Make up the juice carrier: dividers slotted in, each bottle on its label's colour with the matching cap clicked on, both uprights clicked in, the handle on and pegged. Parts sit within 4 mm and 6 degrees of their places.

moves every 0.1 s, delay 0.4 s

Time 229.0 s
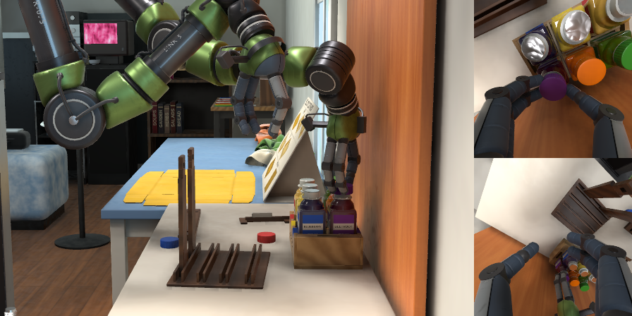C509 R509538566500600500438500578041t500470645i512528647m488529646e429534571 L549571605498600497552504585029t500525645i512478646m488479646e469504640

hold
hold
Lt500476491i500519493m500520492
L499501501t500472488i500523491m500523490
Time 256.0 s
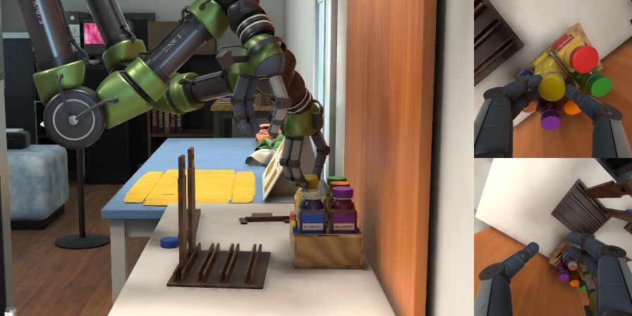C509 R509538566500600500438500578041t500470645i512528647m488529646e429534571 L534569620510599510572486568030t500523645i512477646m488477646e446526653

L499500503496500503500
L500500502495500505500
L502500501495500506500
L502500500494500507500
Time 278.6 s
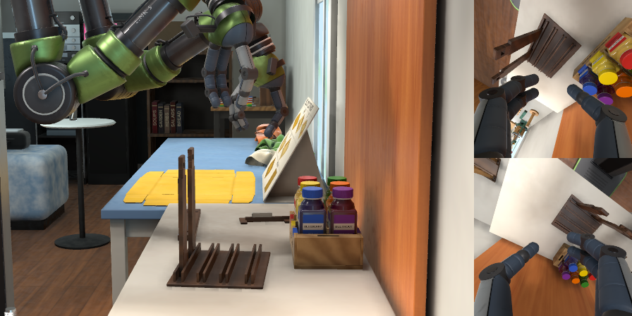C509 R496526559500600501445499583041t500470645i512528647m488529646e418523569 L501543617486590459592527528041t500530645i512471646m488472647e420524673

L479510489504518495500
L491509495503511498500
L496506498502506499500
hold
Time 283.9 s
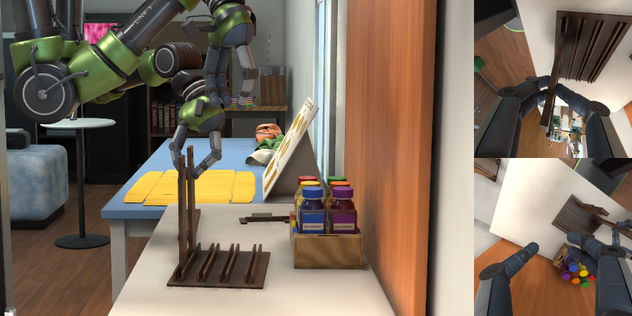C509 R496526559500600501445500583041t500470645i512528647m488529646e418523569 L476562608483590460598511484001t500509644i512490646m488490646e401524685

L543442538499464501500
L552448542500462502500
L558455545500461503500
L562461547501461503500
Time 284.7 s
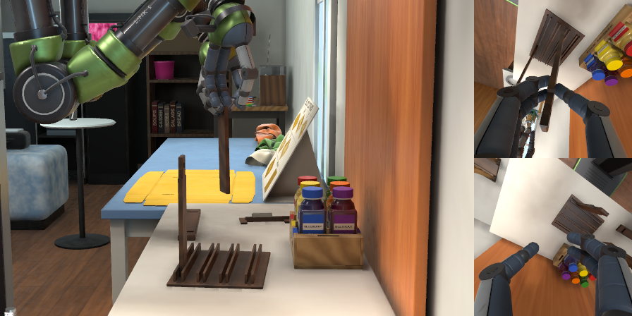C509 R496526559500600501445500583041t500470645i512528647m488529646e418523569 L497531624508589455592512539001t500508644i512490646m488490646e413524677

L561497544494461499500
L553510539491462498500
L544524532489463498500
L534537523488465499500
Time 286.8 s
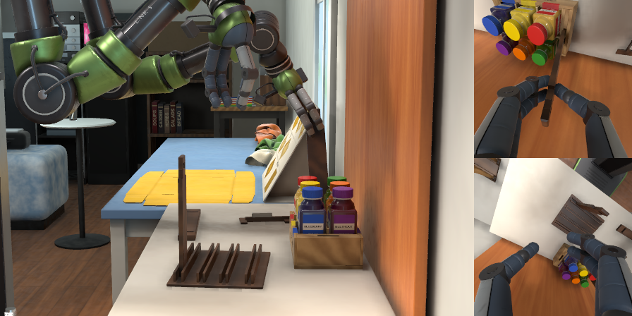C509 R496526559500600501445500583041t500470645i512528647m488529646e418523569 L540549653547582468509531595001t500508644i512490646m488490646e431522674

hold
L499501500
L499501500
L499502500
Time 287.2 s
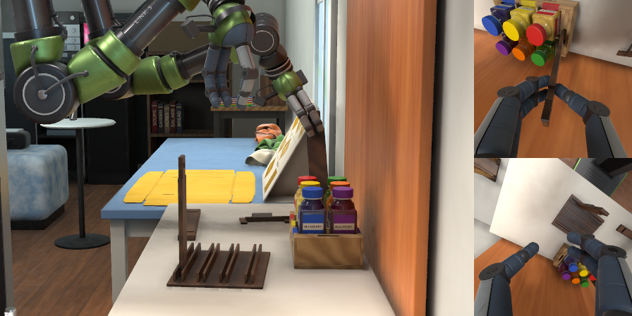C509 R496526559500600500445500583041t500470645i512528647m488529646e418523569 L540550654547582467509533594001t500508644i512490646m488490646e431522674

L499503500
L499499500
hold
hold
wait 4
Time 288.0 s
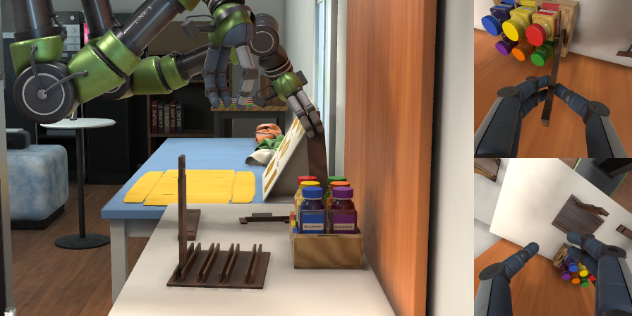C509 R496526559500600500445500583041t500470645i512528647m488529646e418523569 L540550654547582467509533594001t500508644i512490646m488490646e431522674

L498498501
L498499502
L497499504
L496500504t500477487i500526485
L496500505
L496500505
L496500504
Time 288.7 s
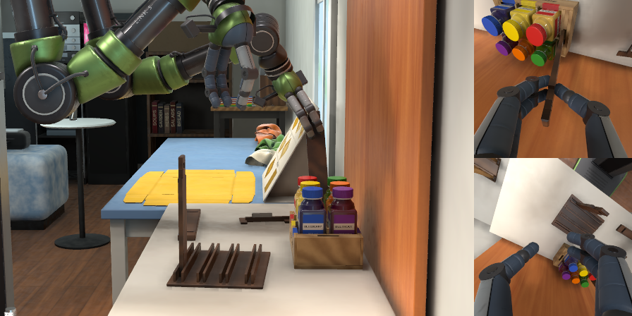C509 R496526559500600501445500583041t500470645i512528647m488529646e418523569 L540550654547582467509533594001t500508644i512490646m488490646e431522674

L497500503
L498501501
L498501498502500500500
L499501494504500500500
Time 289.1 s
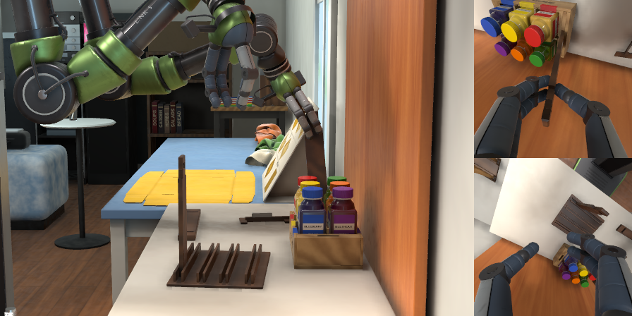C509 R496526559500600501445500583041t500470645i512528647m488529646e418523569 L539551655547582467509533594001t500509644i512490646m488490646e429522675

L500500490506500500500
L501499487508500501500
L502499485509500502500
L503499485509500502500
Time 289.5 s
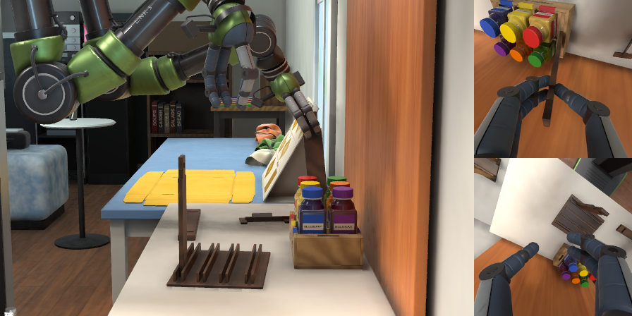C509 R496526559500600500445500583041t500470645i512528647m488529646e418523569 L539551656547582467509532594001t500509644i512490646m488490646e429522675

L502500489
L501499494
Lt500477488m500526485
hold
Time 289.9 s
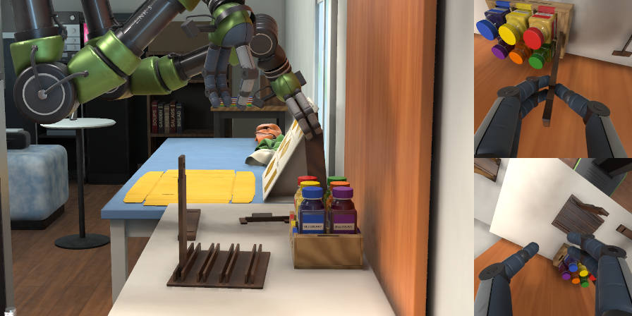C509 R496526559500600500445500583041t500470645i512528647m488529646e418523569 L539551652546585474509525597001t500509644i512490646m488490646e432521672

hold
L499499500
hold
L500500498501501501500
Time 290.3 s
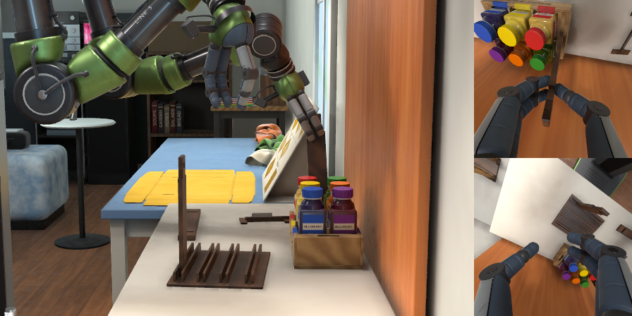C509 R496526559500600501445500583041t500470645i512528647m488529646e418523569 L540551650546586478509521597001t500509644i512490646m488490646e433521671

L501501496502501501500
L501502494503501502500
L502502493503500502500
L502503493503500502500
L502503494503500501500
L502504494503500501500
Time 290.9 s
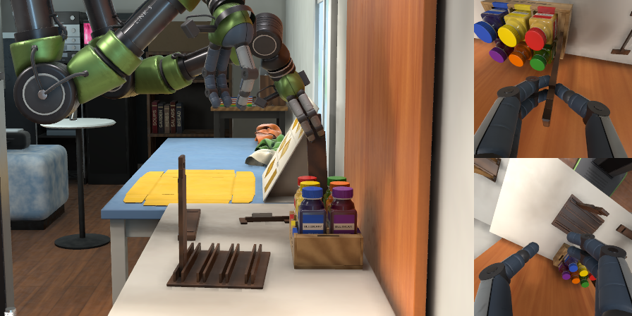C509 R496526559500600501445500583041t500470645i512528647m488529646e418523569 L540552649545587478509520598001t500509644i512490646m488490646e434521671

L502504495503500501500
L502504495503500501500
L502505495
L501506496502500501500
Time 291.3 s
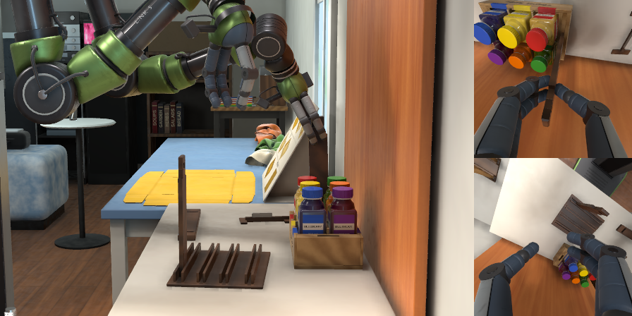C509 R496526559500600501445500583041t500470645i512528647m488529646e418523569 L541553647543588481509516598001t500509644i512490646m488490646e436520669

L501507497
L500507499
L500506500
L499506500t500478489i500526484
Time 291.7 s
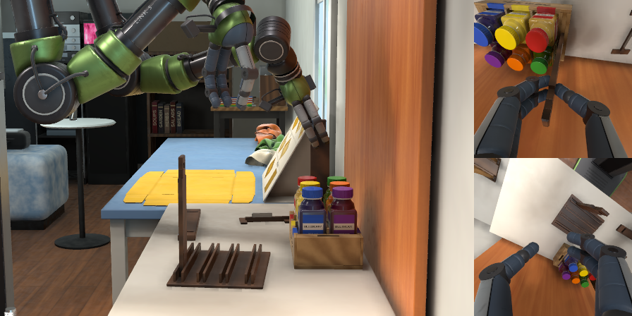C509 R496526559500600501445500583041t500470645i512528647m488529646e418523569 L542554645542589484509513599001t500509644i512490646m488490646e438519668

L499507500
L499507500
L499507500
L499507501
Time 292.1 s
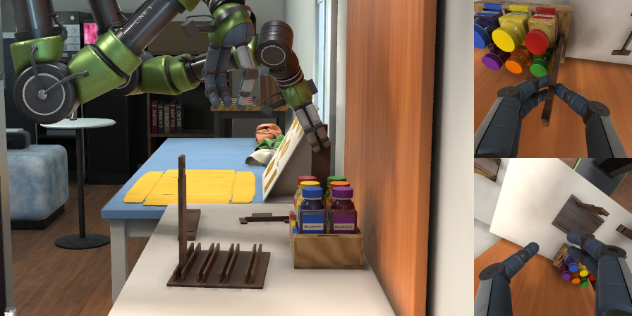C509 R496526559500600501445500583041t500470645i512528647m488529646e418523569 L543557645542590485508512599001t500509644i512490646m488490646e438519667

L499507501
L499507501
L499507500
L499507500
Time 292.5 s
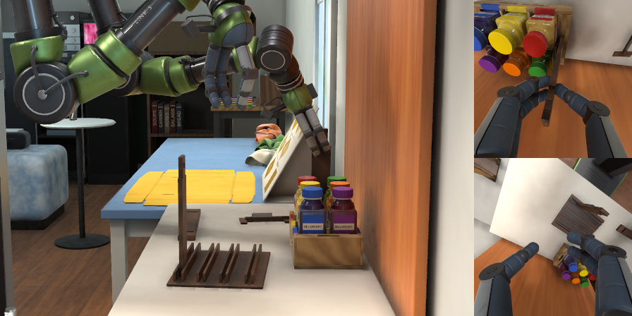C509 R496526559500600501445500583041t500470645i512528647m488529646e418523569 L543559645542590485508512599001t500509644i512491646m488490646e438519668

L498507500
L498507500
L498507500
L498508500
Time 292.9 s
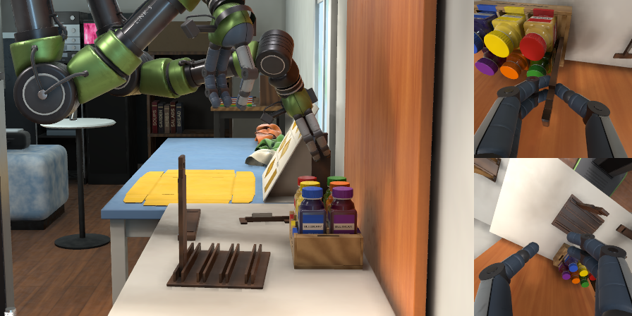C509 R496526559500600501445500583041t500470645i512528647m488529646e418523569 L543561645542590485508512599001t500509644i512491646m488490646e438519668

L499510501
L499512501
L499513501
L499515500t500473483i500522488m500523488
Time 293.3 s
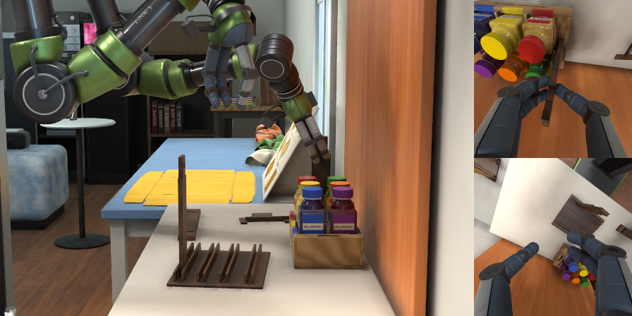C509 R496526559500600501445500583041t500470645i512528647m488529646e418523569 L543563645542589485508512599001t500509644i512491646m488490646e438519668

L500500500
hold
hold
L499500500
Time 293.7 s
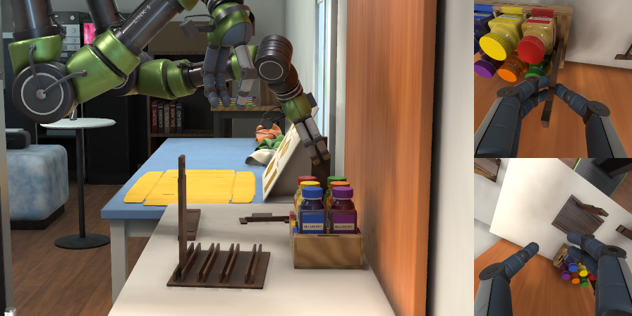C509 R495526559500600501445500583041t500470645i512528647m488529646e418523569 L543563645543589485508512599001t500508644i512490646m488490646e438519668

hold
hold
L499498500
L499497500
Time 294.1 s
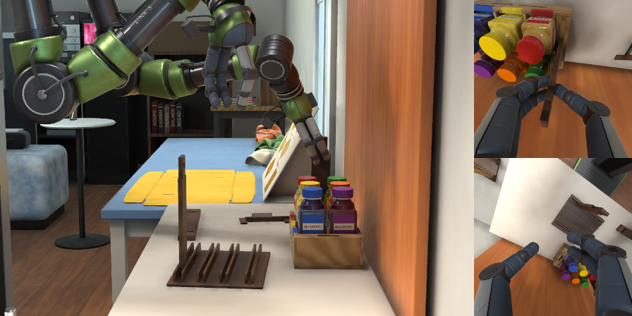C509 R496526559500600500445500583041t500470645i512528647m488529646e419524569 L543563645542590485508513599001t500508643i512490646m488489646e438519668

L499496500
hold
hold
hold
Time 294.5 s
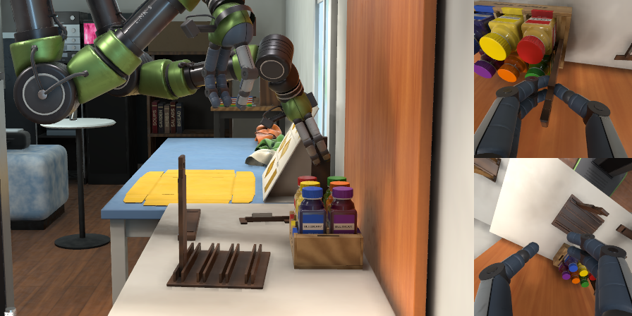C509 R496526559500600501445500583041t500470645i512528647m488529646e418524569 L543563645542590485509513599001t500508643i512490646m488489646e438519668

hold
R496496492499504500500 L499498500t500486493i500512495m500512495
R494492482499507499500 Lt500500499i500501500m500501500
R492487469500511500500 Lt500501500i500499500m500499500
R491484461501513500500 L499497500t500502500i500497500m500497500
R492485462501512501500 L499489500t500502499i500496499m500496499
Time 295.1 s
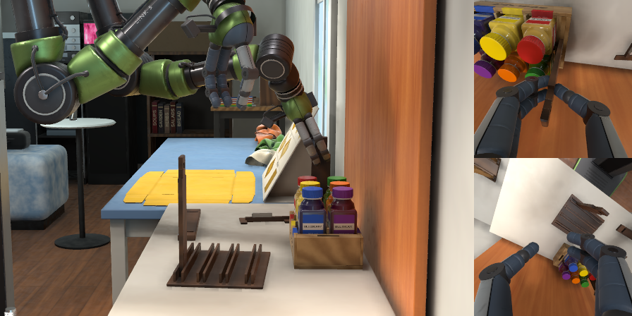C509 R496526559500600500445500583041t500470645i512528647m488529646e418524569 L543563645542590485509513599001t500508643i512490646m488489646e438519668

R493487469500509500500 L498478500t500508500i500492499m500492499
R495492481 L498463500t500512501i500492500m500492500
L497452500500502500500t500510502
L493447496501509501500
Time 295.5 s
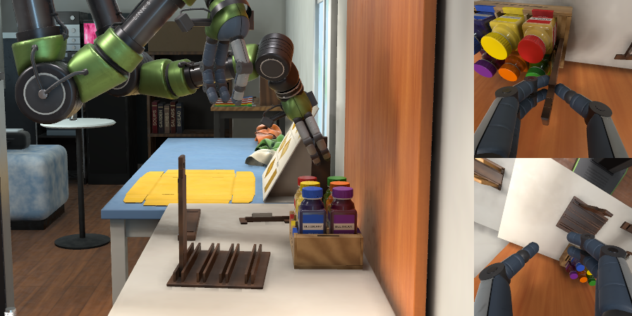C509 R494522550500600501454499589041t500470645i512528647m488529646e421523568 L543562645542589485509513599007t500511644i512487646m488487647e438519668

L486449490502518503500
L473455479504527504500
L459462468507533504500m500499500
R499499500 L445472458508537504500
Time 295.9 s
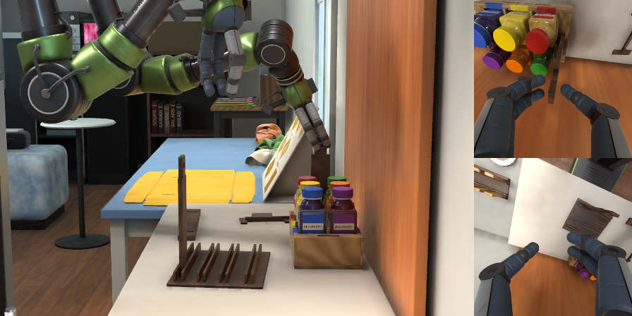C509 R493520543500600501460499592041t500470645i512528647m488529646e423523567 L542552645542590485509513599025t500522645i512480646m488479646e439519667

L437479451508538503500
L432487447507539504500
L431490445504539504500
L432492444502539504500
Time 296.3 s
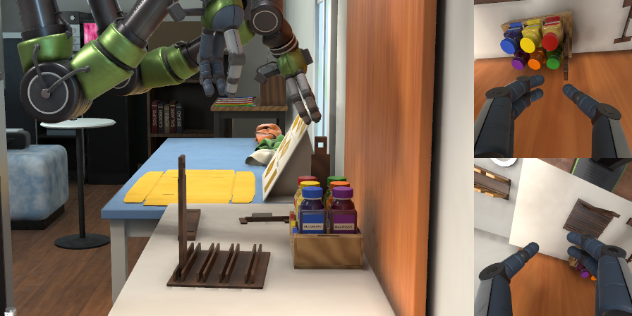C509 R493520543500600501460500592041t500470645i512528647m488529646e423523567 L534538638533592479535509593027t500523645i512479646m488478646e436520666

L433493443500540504500
L434495441499540504500
L434498440499540504500
L436505439499539504500
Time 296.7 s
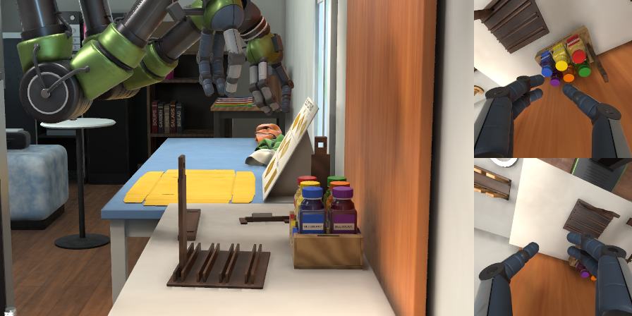C509 R493520543500600501460500592041t500470645i512528647m488529646e423523567 L514534621520595474569505572027t500523645i512479646m488478646e427522666

L438513440500539504500
L445524446502538504500
L454532454503536503500
L468533467502528502500
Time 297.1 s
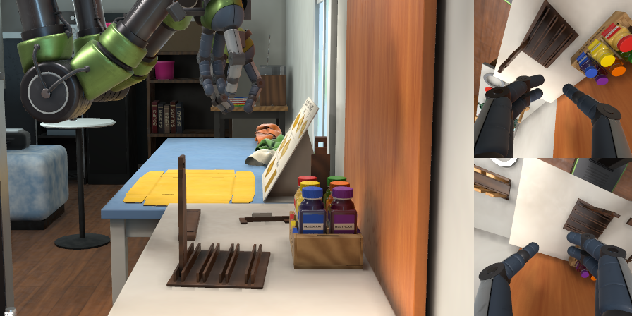C509 R493520543500600501460500592041t500470645i512528647m488529646e423523567 L493532603504595470593507537027t500523645i512479646m488478646e422522666

L480529479501520502500
L490519490500511501500
hold
hold
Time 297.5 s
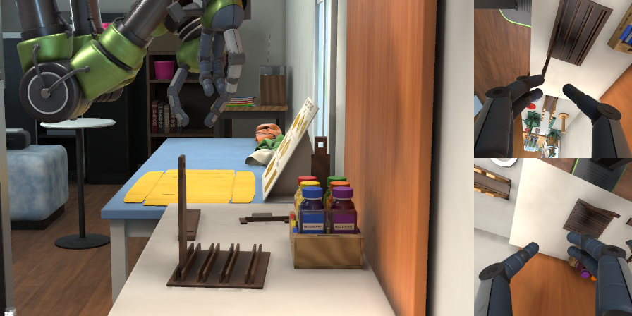C509 R493520543500600501460500592041t500470645i512528647m488529646e423523567 L477539587490596474599510499027t500523645i512479646m488478646e420523664

hold
hold
L499500501
hold
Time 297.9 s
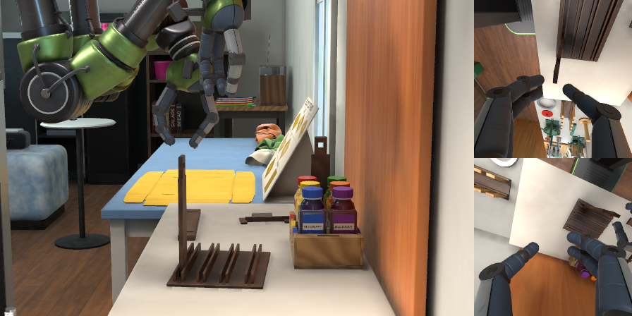C509 R493520543500600501460500592041t500470645i512528647m488529646e423523567 L473545583485596476598511485027t500523645i512479646m488478646e419523665

R499499502
hold
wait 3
L499509501
L500518500
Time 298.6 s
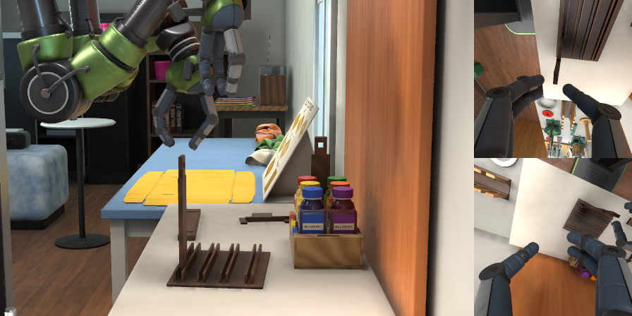C509 R493520543500600501460500592041t500470645i512528647m488529646e423523567 L473545583485596476598511485027t500523645i512479646m488478646e419523665

L500525500500499500500
L500526500
L499527501
L499527501500500500500
L499526501
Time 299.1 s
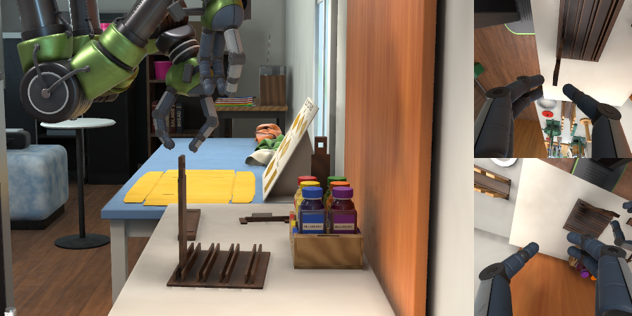C509 R493520543500600501460500592041t500470645i512528647m488529646e423523567 L474548583485596476598511485027t500523645i512479646m488478646e418523666

L499525501
L499521501
L499516501
hold
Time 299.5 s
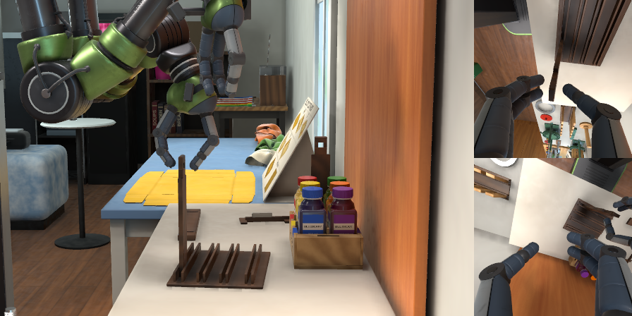C509 R493520543500600501460500592041t500470645i512528647m488529646e423523567 L474557583485596476598512486027t500523645i512479646m488478646e417523668

hold
hold
hold
Lt500496500i500503500m500504500
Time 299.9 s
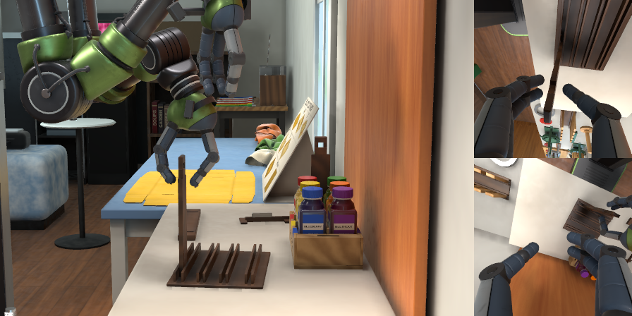C509 R493520543500600501460500592041t500470645i512528647m488529646e423523567 L474563583485596476598512486027t500523645i512479646m488478646e417523669

Li500504500m500505500
Lt500495500
Lt500495500i500504500m500505500
Lt500496500i500504500m500505500
Lt500495500i500504500m500505500
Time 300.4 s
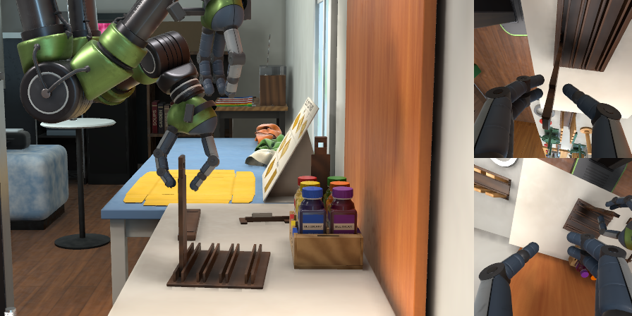C509 R493520543500600501460500592041t500470645i512528647m488529646e423523567 L474564583485596476598512486024t500521645i512480646m488480646e416523669

Lt500495500i500504500m500505500
Lt500495500i500504500m500505500
Lt500495500i500504500m500505500
Lt500500501i500504500m500502500
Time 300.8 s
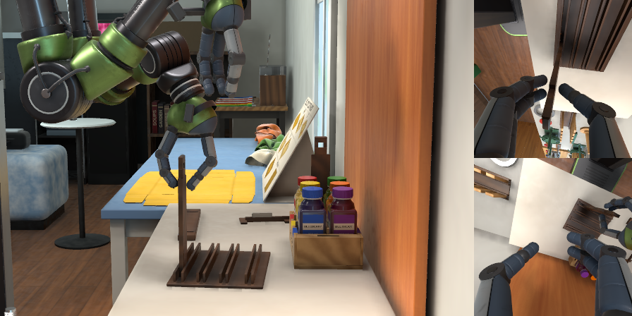C509 R493520543500600501460500592041t500470645i512528647m488529646e423523567 L474564583485596476598512486014t500516645i512485646m488485647e416523669

Lt500499499i500501500
Lt500488494i500508497m500510496
Lt500476487i500516492m500518491
Lt500471481i500522488m500524487
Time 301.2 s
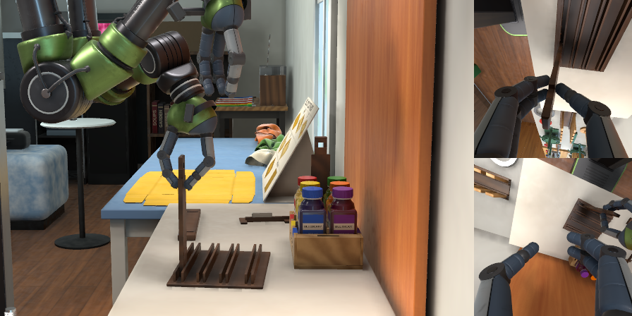C509 R493520543500600501460500592041t500470645i512528647m488529646e423523567 L474564583485596476598512486005t500511646i512488646m488489647e416523669

L499498501t500472482
L499490501t500473483
L500480501t500474484i500522488
L502468504498496501500m500524487
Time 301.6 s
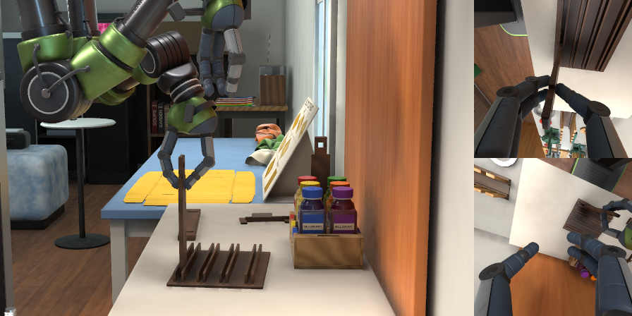C509 R493520543500600501460500592041t500470645i512528647m488529646e423523567 L474564583485596476598512486002t500509644i512490646m488491646e416523669

L506461509497491503500
L515457523494483506500
L524458538491475508500
L534463553489470509500
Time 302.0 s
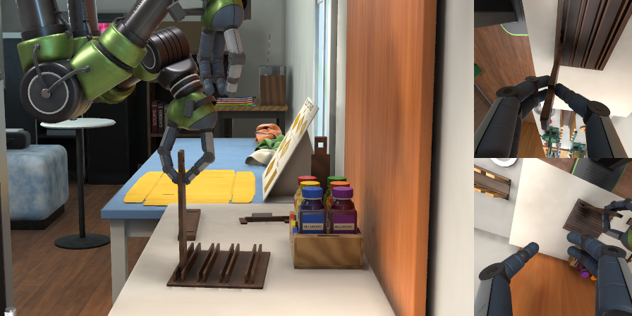C509 R493520543500600501460500592041t500470645i512528647m488529646e423523567 L474560583485596475598512487001t500509644i512490646m488491646e417523668

L541470563489467510500
L549478565491465510500
L557484561493464510500
L565488549495464510500
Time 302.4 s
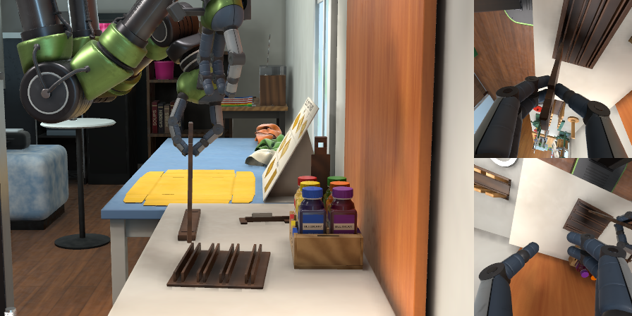C509 R493520543500600501460499592041t500470645i512528647m488529646e423523567 L480547591485592464598519507001t500509644i512490646m488490646e417523670

L570489533498463509500
L574489512501463508500
L574488493505462506500
L570486472509463503500
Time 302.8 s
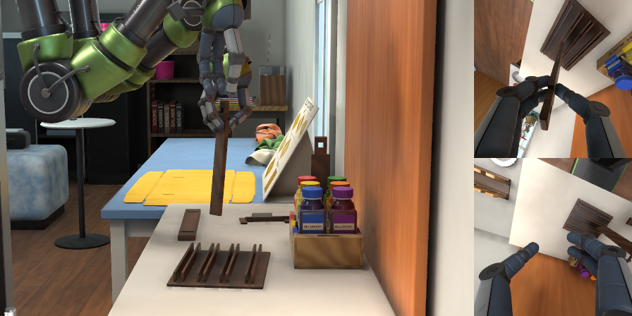C509 R493520544500600501460500592041t500470645i512528647m488529646e423523567 L497541610491587451586531540001t500509644i512490646m488490646e421523672

L562485457512464500500
L551486446516466497500
L540489442520467495500
L528494446523469492500
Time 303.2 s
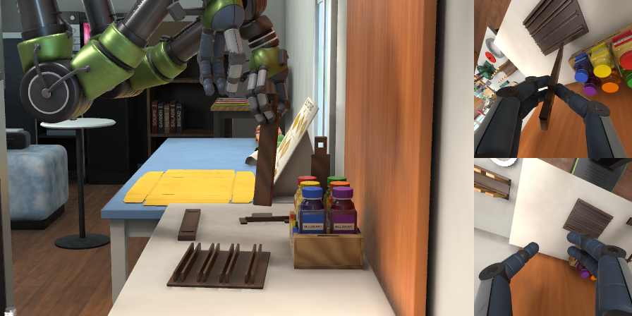C509 R493520543500600500460500592041t500470645i512528647m488529646e423523567 L520538611503588452562536570001t500509644i512490646m488491646e438518663

L518499455525472491500
L509508469524475490500
L503517482521480491500
L499527493514486493500
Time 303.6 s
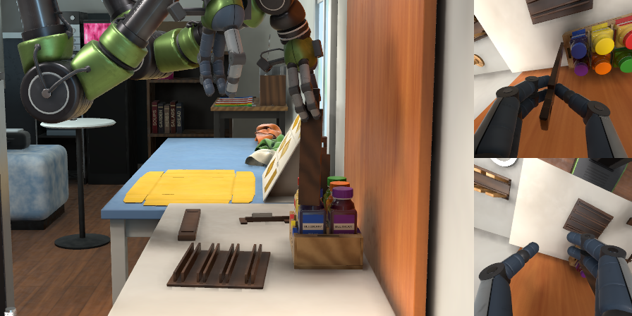C509 R493520543500600500460500592041t500470645i512528647m488529646e423523567 L535535595520595474533518593001t500509644i512490646m488490646e454505644

L498534499t500475485i500523488
L498532501503497498500
L499526501
L499515501
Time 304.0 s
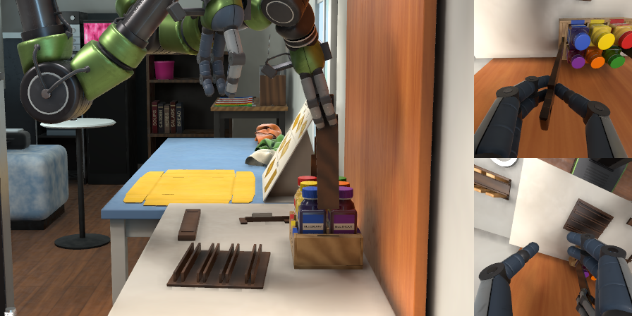C509 R493520543500600501460500592041t500470645i512528647m488529646e423523567 L538539587531595503510494599001t500509644i512490646m488490646e458494630

hold
L498502501
hold
hold
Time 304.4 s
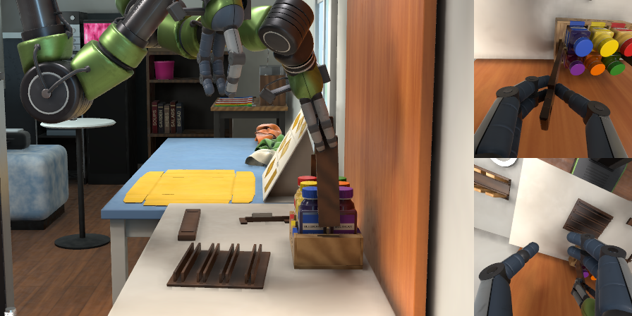C509 R493520543500600501460500592041t500470645i512528647m488529646e423523567 L538548587533594506507491599001t500509644i512490646m488491646e458492628

hold
hold
hold
L499498501
hold
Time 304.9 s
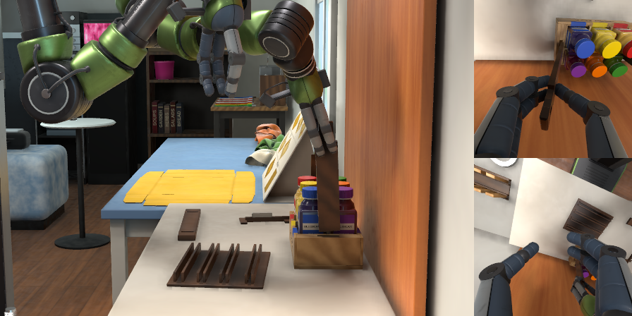C509 R493520543500600501460499592041t500470645i512528647m488529646e423523567 L538549587533594506508491599001t500509644i512490646m488491646e458493628

Lt500475486m500525486
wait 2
L499499502
L499501503
L500502504499501500500
L500503504
L500503504
L499503503499501501500
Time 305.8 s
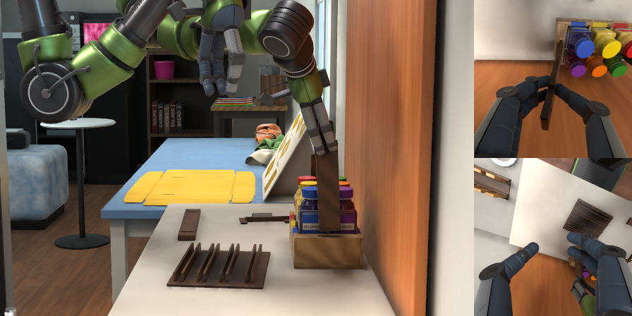C509 R493520543500600501460499592041t500470645i512528647m488529646e423523567 L538549587533594506507491599001t500509644i512490646m488491646e458493628

hold
L499502502
hold
L499502502
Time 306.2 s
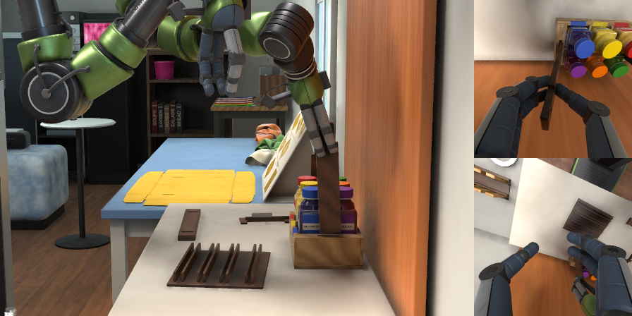C509 R493520543500600501460500592041t500470645i512528647m488529646e423523567 L538550588532594505508492599001t500509644i512490646m488491646e458494629

L499501501
L499501501
L499502501
L499499501
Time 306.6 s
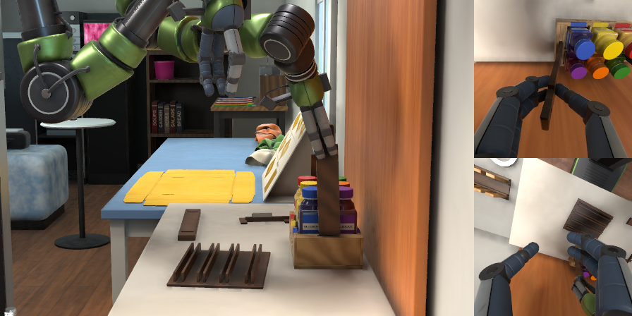C509 R493520543500600501460499592041t500470645i512528647m488529646e423523567 L539551588532595504509492599001t500509644i512490646m488491646e458494630

L499499502
hold
hold
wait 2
L498499501
